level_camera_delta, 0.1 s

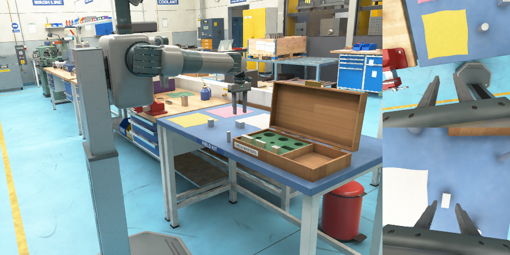R 257 468 1777, 0 100 0, -92 0 -40, 54. L -181 318 1923, 0 100 0, 54 0 -84, 41. Base. Camera 566, -2 30 96, 100 5 0

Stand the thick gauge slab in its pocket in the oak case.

R500506500 L500500500
